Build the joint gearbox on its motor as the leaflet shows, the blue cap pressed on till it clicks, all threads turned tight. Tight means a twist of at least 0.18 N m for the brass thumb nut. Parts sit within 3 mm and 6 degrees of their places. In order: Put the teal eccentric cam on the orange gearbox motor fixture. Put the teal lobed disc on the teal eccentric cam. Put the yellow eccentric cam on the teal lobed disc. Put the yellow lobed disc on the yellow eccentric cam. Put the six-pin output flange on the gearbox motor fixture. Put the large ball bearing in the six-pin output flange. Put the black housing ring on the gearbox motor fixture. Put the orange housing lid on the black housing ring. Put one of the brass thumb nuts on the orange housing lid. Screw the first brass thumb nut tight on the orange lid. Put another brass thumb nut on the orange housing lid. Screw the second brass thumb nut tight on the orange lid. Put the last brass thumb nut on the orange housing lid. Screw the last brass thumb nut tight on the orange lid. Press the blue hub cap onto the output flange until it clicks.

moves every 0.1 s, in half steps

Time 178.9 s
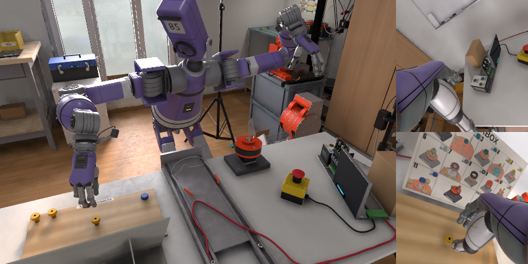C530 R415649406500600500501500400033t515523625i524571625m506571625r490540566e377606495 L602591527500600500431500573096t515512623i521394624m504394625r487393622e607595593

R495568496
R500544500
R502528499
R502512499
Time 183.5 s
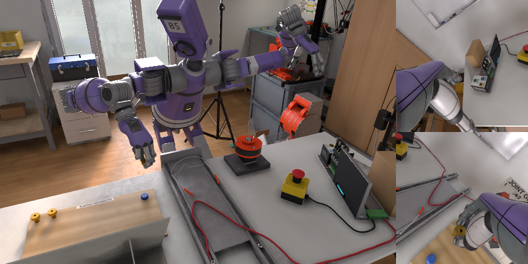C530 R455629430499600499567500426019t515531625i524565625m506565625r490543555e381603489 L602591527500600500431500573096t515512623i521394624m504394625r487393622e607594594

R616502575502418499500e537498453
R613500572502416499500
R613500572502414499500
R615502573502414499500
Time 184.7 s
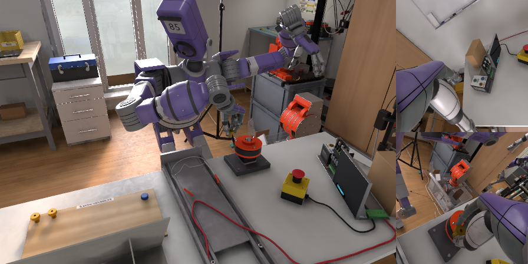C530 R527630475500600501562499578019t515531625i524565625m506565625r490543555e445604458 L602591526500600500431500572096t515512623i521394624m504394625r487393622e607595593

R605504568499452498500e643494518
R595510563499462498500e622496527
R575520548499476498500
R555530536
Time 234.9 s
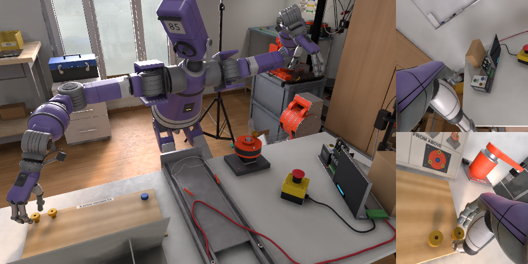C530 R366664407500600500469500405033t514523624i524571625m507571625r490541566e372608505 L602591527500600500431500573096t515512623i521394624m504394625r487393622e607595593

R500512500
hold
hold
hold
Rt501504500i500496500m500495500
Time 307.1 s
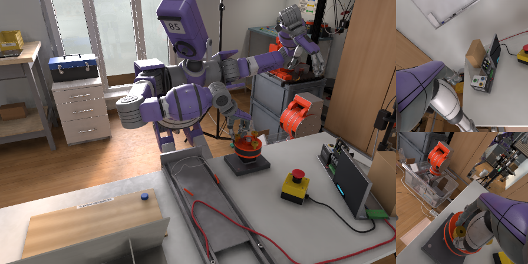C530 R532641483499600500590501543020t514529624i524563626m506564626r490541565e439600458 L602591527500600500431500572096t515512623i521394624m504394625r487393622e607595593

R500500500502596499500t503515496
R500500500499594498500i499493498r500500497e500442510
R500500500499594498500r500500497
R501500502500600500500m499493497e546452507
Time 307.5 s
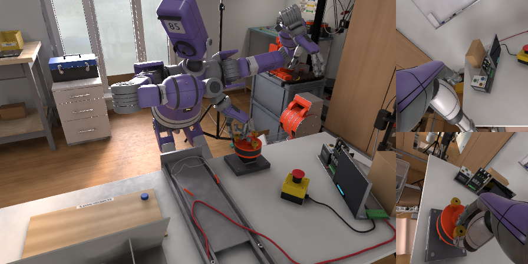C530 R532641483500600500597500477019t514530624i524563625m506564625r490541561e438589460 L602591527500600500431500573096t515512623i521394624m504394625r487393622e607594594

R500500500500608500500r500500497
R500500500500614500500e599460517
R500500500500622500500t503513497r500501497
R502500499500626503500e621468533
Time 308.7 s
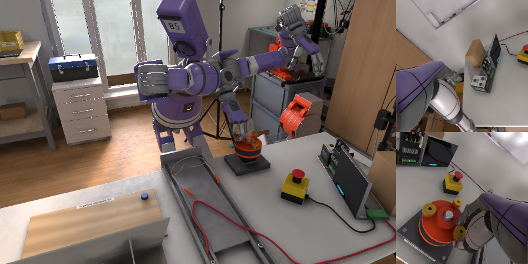C530 R532641483500600500553501415026t514526624i524567626m506567625r490541558e456578464 L602591527500600500431500573096t515512623i521394624m504394625r487393622e607595594

R498500501502376499500m500501500r500500503e387540478
R500500500502386499500r500499505
R499498498500398497500t501500500m501501500r500499506
R500500500502406499500r500500505
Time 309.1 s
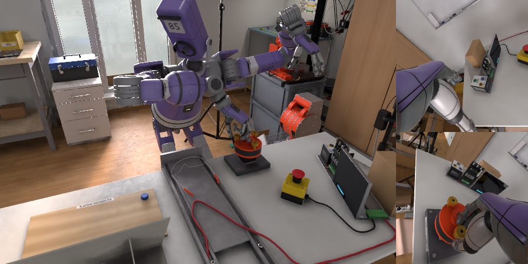C530 R532641484499600500598501480029t515524624i524569626m506568625r490540563e438585461 L602591527500600500431500573096t515512623i521394624m504394625r487393622e607594594

R502500499502408499500
R503498498502408499500e507570487
R502498499502406499500e532596486
R500502500503396500500
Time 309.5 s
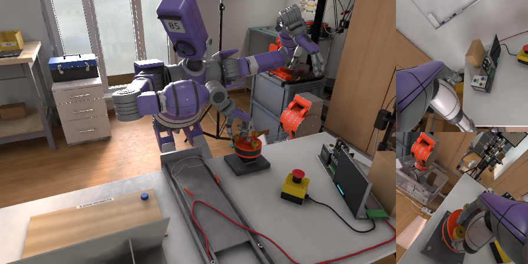C530 R532641483500600499590501544029t515524624i524569626m507569625r490540566e439599459 L602591527500600500431500573096t515512623i521394624m504394625r487393622e607594594

R500502500503396500500t500504500i500495500m500496500
R501498502502418499500t500506500i500494500m500495500
R501498502500448500500i499494500m500495500
R500500500500476500500t499500500i499494500m500495500
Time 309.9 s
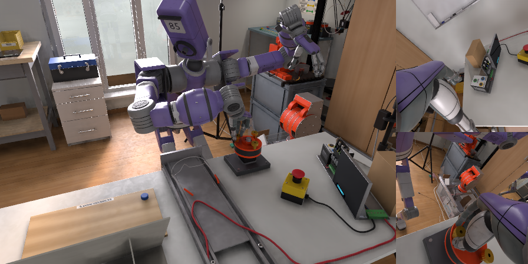C530 R532641483501600501551499586022t516528625i524564626m507565625r490540566e450606458 L602591527500600500431500573096t515512623i521394624m504394625r487393622e607594594

Rt499501500i500498500m500499500
Rt500507498i500497499m500498499
Rt500513497i499496498m500497498r500500497
Rt500516496i499494498m499495498
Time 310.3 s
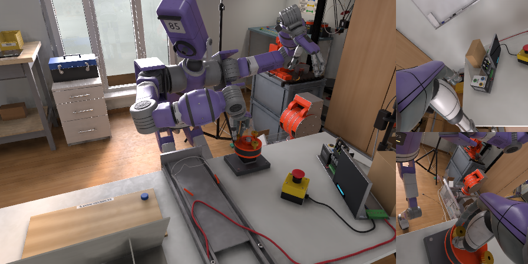C530 R532641483500600501548499588019t516529625i524562626m507564625r490540564e451607459 L602591527500600500431500573096t515512623i521394624m504394625r487393622e607594594

R500500500498502501500t500514496r500500497
R500500500498536501500t500514496i499493498m500494498r500500497
R500500500498584501500
R500500500500608500500r500500497e423468499
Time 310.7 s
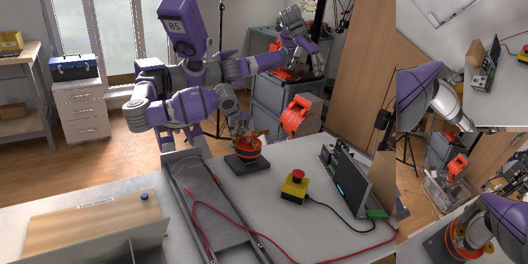C530 R532641483499600500577501564018t515529624i524562626m507564625r490540561e445605458 L602591527500600500431500573096t515512623i521394624m504394625r487393622e607594594

R500500500502606499500
R500500500502602499500r500501497
R500500500500598500500
R500500500500598500500e507474502
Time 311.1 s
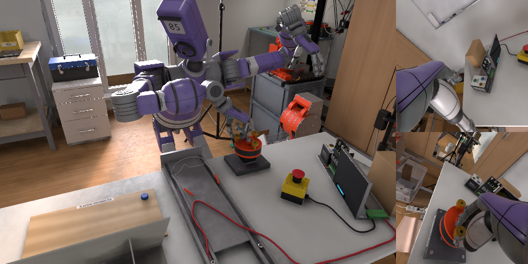C530 R532641484499600500600501497018t514530624i524562626m507564625r490541558e437597459 L602591527500600500431500573096t515512623i521394624m504394625r487393622e607595593

R500500500500602500500t503513497r499501498
R500500500500610500500
R500500500500616500500e587460508
R500500500500620500500
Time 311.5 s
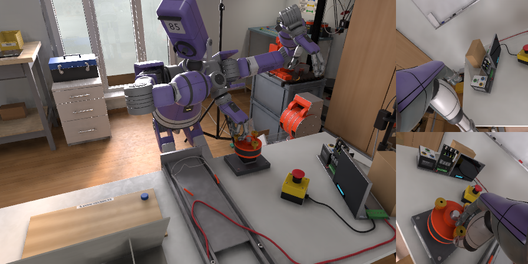C530 R532641484501600501569501427019t515530625i524562626m507564625r489542556e448591460 L602591527500600500431500573096t515512623i521394624m504394625r487393622e607595593

R500500500498624501500e620458528
R500502500500626503500e618422551
R500500500498612504500t501507498i499496499m500496499e598422555
R498500501498580504500t500501500i500499500m500499500e565452541
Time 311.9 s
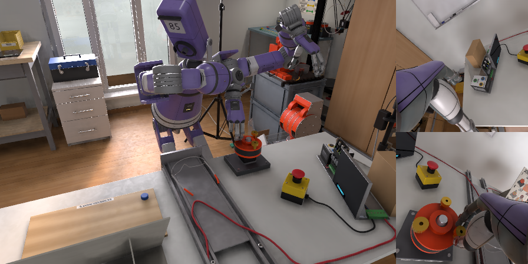C530 R532641483500600500494500400019t515529625i524563626m507564625r489542556e470578468 L602591527500600500431500573096t515512623i521394624m504394625r487393622e607594593

R498500501500522503500t500499500i500501500m500501500e519476518
R499500498500450500500t500498500i500502500m500502500
R499500498500398500500t500498500i500502500m500502500e413500469
R497500500500376500500t500498500i500503500m500503500
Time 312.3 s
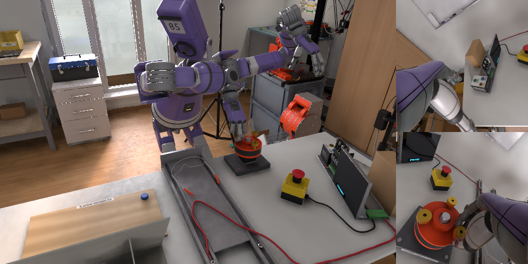C530 R532641483500600500532500405024t515526625i525565626m507566626r489542556e465576467 L602591527500600500431500573096t515512623i521394624m504394625r487393622e607595593

R498500501500376500500t500497500i500505500m500503500r500499503e380526466
R501500502502374499500i499504500r500499505
R500498500502380499500t500499500r501499505
R499498498500392497500r501499506e424538490
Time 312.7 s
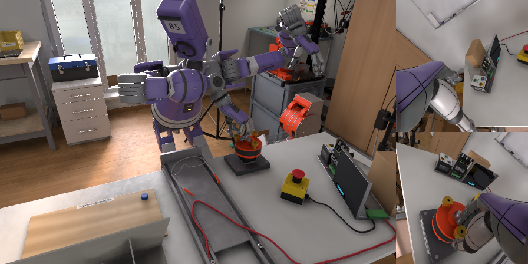C530 R532641484499600500593501463030t515524625i524569626m507569626r490541561e443583462 L602591527500600500431500573096t515512623i521394624m504394625r487393622e607595593

R500498497500402497500r500499505
R502498499500406497500
R502500499502408499500r500500502e496560488
R502500499502410499500e518590484
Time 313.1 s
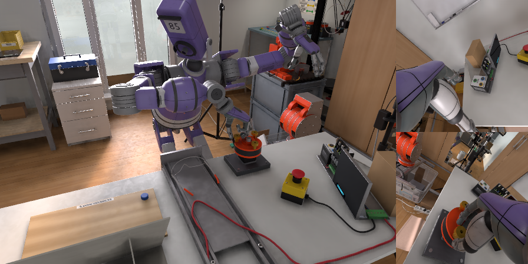C530 R532641483499600500596501527030t515525625i524569626m507569626r490540565e436591460 L602591527500600500431500573096t515512623i521394624m504394625r487393622e607594594

R502500499502400499500e543594487
R499502498502388499500t500503500i500497500m500498500
R502498499502404499500t500507500i500493500m500494500
R501500502500434500500
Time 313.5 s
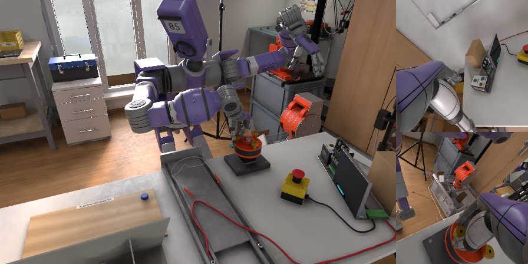C530 R532641483500600501557499582022t515528625i524565626m507565626r490540566e447606458 L602591527500600500431500572096t515512623i521394624m504394625r487393622e607595593

R501500502498500501500t500506500i500493500m500494500
R500500500498572501500t500504499i500497499m500499499
R499500498498606501500t500510497i499496498m499497498r500500499e424462500
R500500500500608500500t502514495i499494497m499495497r500500497
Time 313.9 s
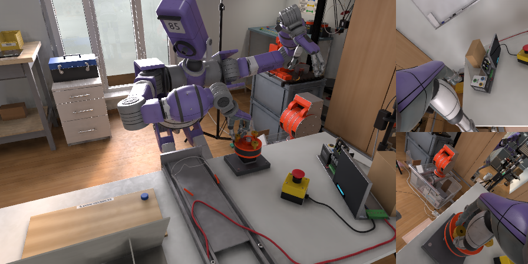C530 R532641483499600500587501549020t514529625i524563626m506564625r490540565e442603458 L602590527500600500431500573096t515512623i521394624m504394625r487393622e607594594

R500500500502604499500t503515495m499493497
R500500500500602497500t503514496i499492498r500500497
R500498500499598498500r500500497e507474502
R501498502500602500500
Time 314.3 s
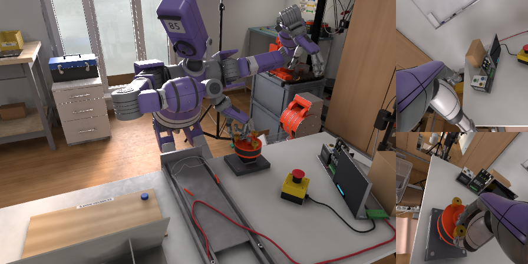C530 R532641483499600500598501479018t515530624i524563626m506564625r490540561e437595459 L602591527500600500431500572096t515512623i521394624m504394625r487393622e607594594

R501498502502610499500r500500497
R501498502500614500500e587460508
R500498500500622500500r500501497
R502498499498624501500e622454530
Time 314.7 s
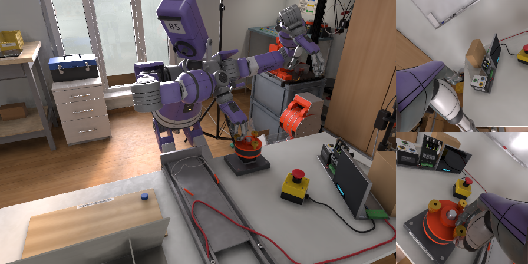C530 R532641484501600501551501414018t514530624i524563626m506564625r490541558e453589460 L602591527500600500431500572096t515512623i521394624m504394625r487393622e607595593

R500500500500626503500e622432550
R500498500498612504500t502508498i499496499m500497499e598424555
R500498500498582501500t500501500i499500500m500499500r500499501
R500498500498524501500t500499500i500501500m500501500e519480515
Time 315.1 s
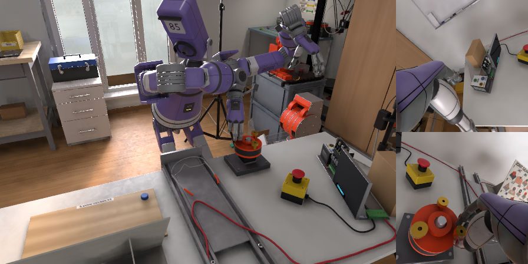C530 R532641483501600500486500401020t514528625i524564626m506564625r490541558e472578469 L602591527500600500431500572096t515512623i521394624m504394625r487393622e607595593

R499500498501450502500t500499500i500502500m500502500
R497500500501398502500t501499500i500502500m500502500e416504469
R498500501500376500500t500498500i500503500m500503500
R498500501499376498500t500497500i500503500e382528468
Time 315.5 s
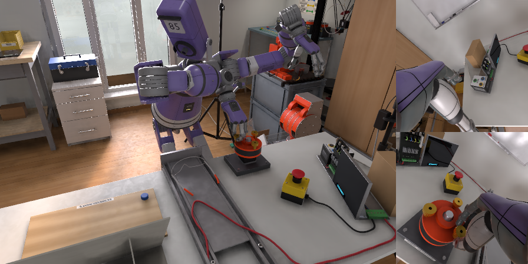C530 R532641484500600501553501415025t514527625i524566626m506567625r490540558e459579464 L602591527500600500431500573096t515512623i521394624m504394625r487393622e607594594

R500500500500376500500i500504500r500500502
R500498500500380500500i500502500m500501500r500500505e395528485
R499498498500394497500r500500505e424520496
R499498498502404496500r500500505
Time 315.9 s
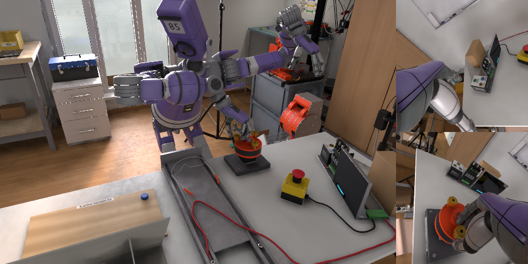C530 R532641484499600499598501479029t514524625i524569626m506568625r490540563e439584461 L602591527500600500431500573096t515512623i521394624m504394625r487393622e607595593

R502500499502412499500t501500500
R503500498502410499500r500500502e496556488
R502500499502410499500e518588484
R500500500502402499500r500500501e537598486
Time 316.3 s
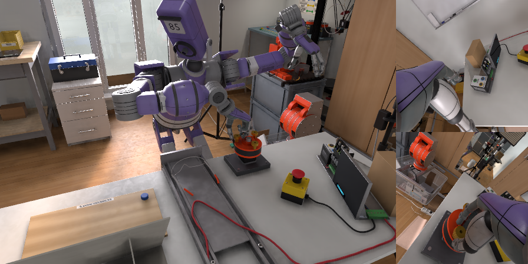C530 R532641483500600500591500542029t515524625i524569626m506568625r490540565e438596459 L602591527500600500431500572096t515512623i521394624m504394625r487393622e607595593

R500502500500392500500t500502500i499498500
R501500502500402500500t500506500i499493500m501495500
R501500502500432500500
R500500500500494500500t500506500i500493500m500495500
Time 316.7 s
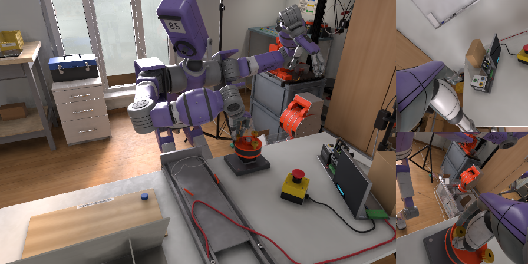C530 R532641483501600500553499585022t516527625i523564626m507564625r490540566e449606458 L602591527500600500431500572096t515512623i521394624m504394625r487393622e607594594

R500500500498564501500t500500499i500498499m500495500
R499500498500604503500t500506498i500497499m500499499e426464499
R500500500500608500500t501510497i499494498m500496498r500500498
R500500500500604500500t502515496i499492498m499494497r500500497
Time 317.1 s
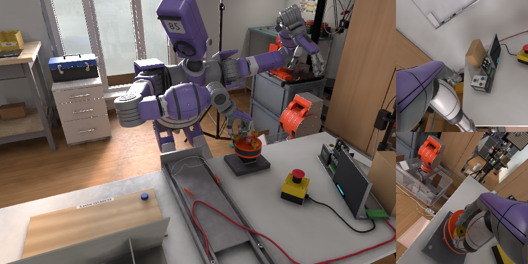C530 R532641484499600500594501534019t514529624i524562626m507564625r490540565e439601458 L602591527500600500431500572096t515512623i521394624m504394625r487393622e607594594

R500500500499602498500m499493497
R499500498499600498500r500500497
R500500500502602499500r500500497
R502500499502608499500t502512497
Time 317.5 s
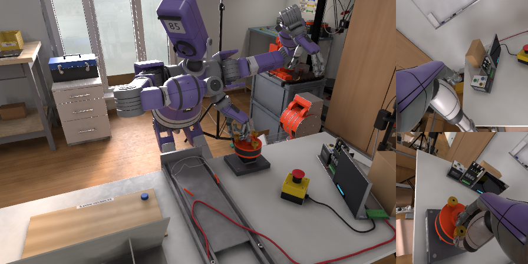C530 R532641484500600501593501463018t515530624i524562626m506564625r490540561e439593459 L602591527500600500431500572096t515512623i521394624m504394625r487393622e607594594

R502500499500614500500r500500497
R500500500498620501500
R500500500498626501500r500501497e621464525
R500500500498624501500e615436545
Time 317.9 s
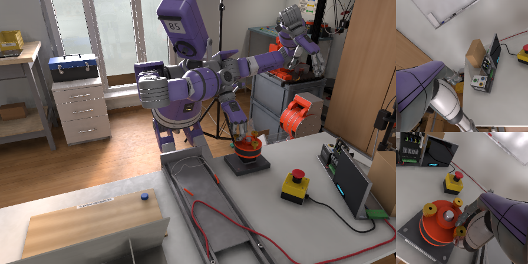C530 R532641484500600501533501406018t515530624i524562626m506564625r490541558e459587462 L602591527500600500431500572096t515512623i521394624m504394625r487393622e607594593

R500500500498614501500t501508499i499495499m500496499r500500499e598422555
R497498500498584501500t500501500i500499500m500499500r500499501
R497500500500548500500t500499500i500501500m500501500e534484521
R497500500500520500500i500502500m500502500
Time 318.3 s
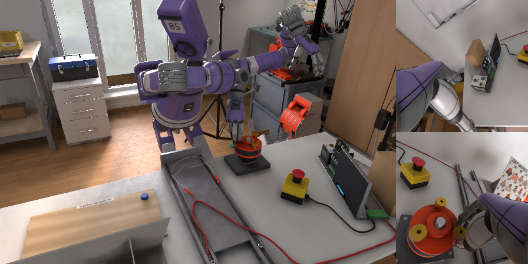C530 R532641483500600500482500402021t515528625i525563626m506564625r490540558e474577470 L602591526500600500431500572096t515512623i521394624m504394625r487393622e607594594

R500500500t500499500i500502500m500503500
Rt500498500i500503500m500503500
Rt500497500i500503500
hold
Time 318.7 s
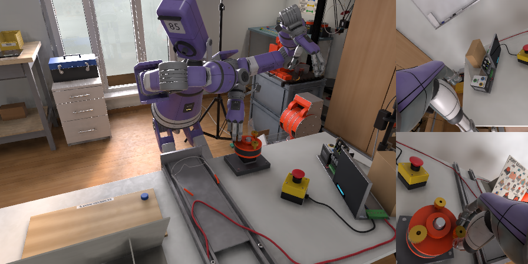C530 R532641483500600500481500402027t515525625i525567626m506568625r490540559e474577470 L602591527500600500431500573096t515512623i521394624m504394625r487393622e607595593

Rt500499500i499503500m500501500r500500503
R500500500500482500500i499502499r500500505
R500500500502436499500r500500505
R500500500502396499500r500500504e412502467
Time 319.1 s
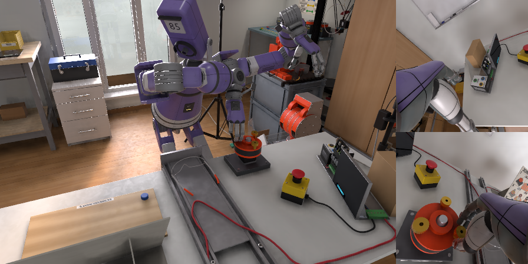C530 R532641483500600501510501400029t515525625i524569625m506568625r490540564e470577469 L602591527500600500431500573096t515512623i521394624m504394625r487393622e607595593

R497500500500376500500r500500503
R498500501500376500500e383528467
R500500500500376500500
R500500500500382497500e395530485
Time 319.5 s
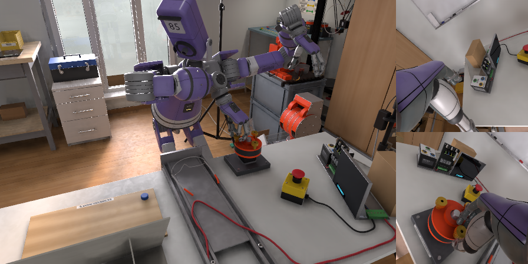C530 R532641484499600500583501444029t515525625i524569625m506568625r490540566e448582462 L602591527500600500431500573096t515512623i521394624m504394625r487393622e607595593

R499498498500392497500
R499496498500406497500e449524496
R502498499502408499500
R502500499502410499500
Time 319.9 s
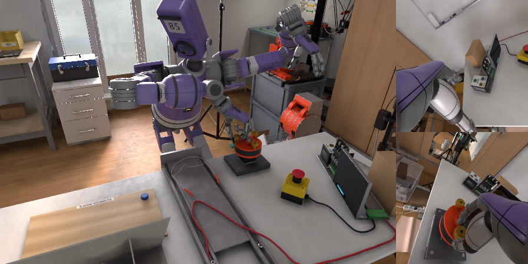C530 R532641484499600500600501509029t515525625i524569625m506568625r490540566e436587461 L602591527500600500431500573096t515512623i521394624m504394625r487393622e607594594

R502500499502410499500e511582484
R502500499502404499500e539600485
R500502497501390502500
R500500500502400499500t500506500i500495500m500495500
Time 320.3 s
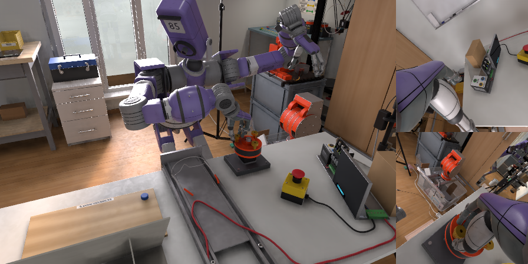C530 R532641483500600500570500572029t515525625i524569625m506568625r490540566e443603458 L602591526500600500431500573096t515512623i521394624m504394625r487393622e607594594

R501500502502426499500i500490500
R501500502500486500500t500506500i500495500m500495500
R500500500498558501500t500500499i500495500m500495500
R499502498498600501500t500506498i499499499m500499499e429464499
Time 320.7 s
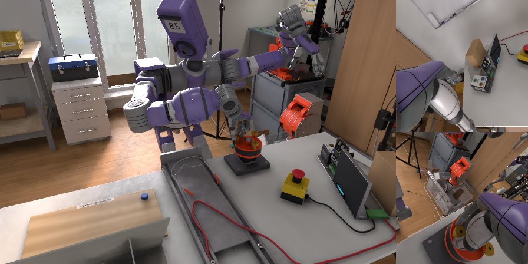C530 R532641483500600500575500567021t514527625i524563626m506563626r490540566e446605458 L602591526500600500431500573096t515512623i521394624m504394625r487393622e607594594

R498500501500606500500t502511497i499496499m500497498r500501498e432440504
R500500500500600500500t502515496i499495498m500495497r500500497
R500500500500598500500i499494498
R500498500500594497500m500494498r500500497e497446510
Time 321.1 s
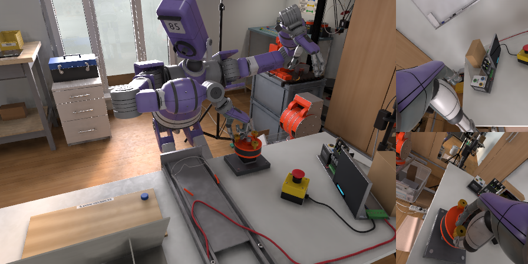C530 R532641483499600500600501503019t515530624i524563625m506564625r490540563e436594459 L602591527500600500431500573096t515512623i521394624m504394625r487393622e607594593

R500500500499596498500r500500497
R500500500500602500500
R502500499502608499500t502512497r500500497e573460509
R502500499500616500500
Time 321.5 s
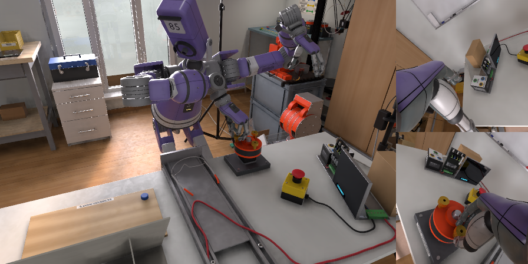C530 R532641483500600501576500435019t515530624i524563625m506564625r490540559e445585461 L602591527500600500431500573096t515512623i521394624m504394625r487393622e607595593

R502498499500622500500e615462525
R500500500500626500500r500501498
R500500500498624501500t501510497m500495498e613472542
R500500500500594503500t501504499i500498499m500498499r500500499
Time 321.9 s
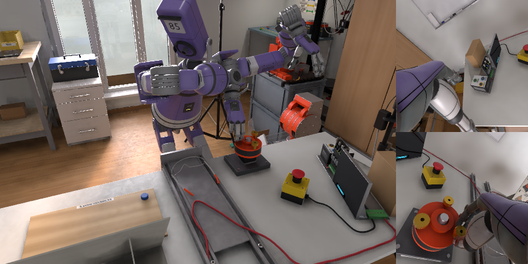C530 R532641483500600500500500400019t515529624i524563625m506563625r490541557e468579467 L602591527500600500431500572096t515512623i521394624m504394625r487393622e607594594

R500498500498556501500t500500499i500501500m500501500r500499501e544476527
R500500500500484500500t500499500i500502500m500502500
R500500500500418500500t500499500i500502500m500502500e434488480
R498500501501384502500t500498500i500503500m500503500
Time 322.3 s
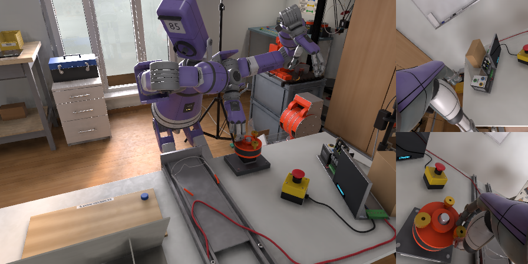C530 R532641483500600500522500403023t515527624i524565625m506566625r490540558e468576468 L602591527500600500431500573096t515512623i521394624m504394625r487393622e607595593

R498500501500376500500t500498500i500503500m500503500e379520462
R498500501502374499500
R498500501502378499500i500502500r500500504e386540477
R500498500500388497500r500500505
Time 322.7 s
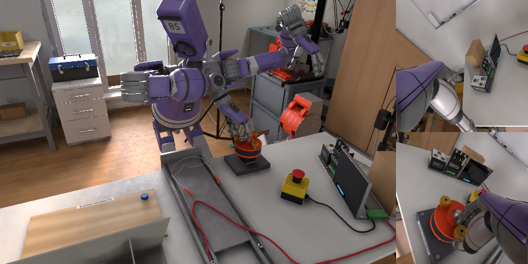C530 R532641484499600500589501454028t515525624i524568625m506568625r490540560e445582462 L602591527500600500431500573096t515512623i521394624m504394625r487393622e607595593

R502498499500402497500r500500505
R502498499502406499500r500500504
R502500499502410499500
R502498499502408496500r500500502e500566487
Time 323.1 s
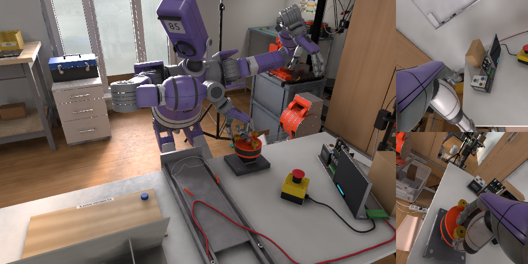C530 R532641483499600500598501518028t515525624i524569625m506568625r490540565e437589460 L602591527500600500431500573096t515512623i521394624m504394625r487393622e607595594

R502500499502408499500i499500500e526596485
R499500498502394499500
R500502500500392500500t500503500i500498500m500497500
R501500502502416499500t500504500i500492500m500495500
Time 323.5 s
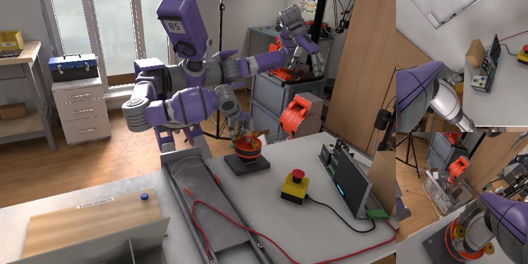C530 R532641483500600500563500578026t515526624i524567625m506567625r490540566e445605458 L602591526500600500431500572096t515512623i521394624m504394625r487393622e607594593

R501500502500458500500t500504500i500491500
R500500500498528501500t500499500i500496500m500495500
R500500500498588501500i500501500m500495500
R499500498500610500500t501505499i499498499m500499499
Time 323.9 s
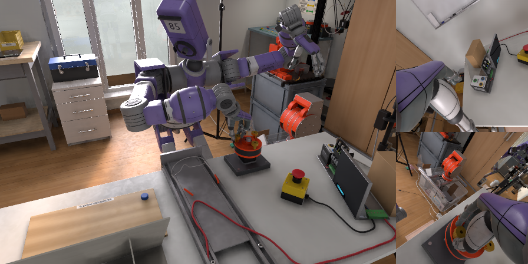C530 R532641484500600500581500558022t515526624i524563625m506564626r490540566e444605458 L602591527500600500431500573096t515512623i521394624m504394625r487393622e607594594

R499500498500606500500t501510498i499495499m500497498r500501498e445452504
R499500498500602500500t501514497i499493498m500494497r500500497
R500500500499598498500t501512497i499493498e490468503
R500500500500598497500t501511497r500500497
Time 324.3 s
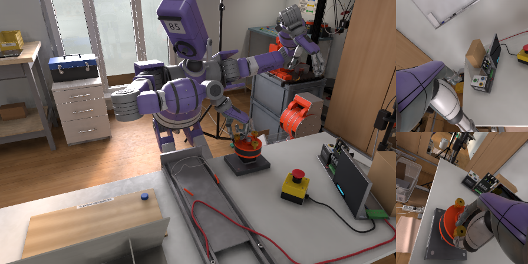C530 R532642484499600500600501490019t514530624i524562625m507564625r490540563e437596459 L602591527500600500431500572096t515512623i521394624m504394625r487393622e607595593

R500500500500604500500m499493497r500500497
R500500500500612500500
R502500499500618500500r500500497e597462511
R500500497500622500500
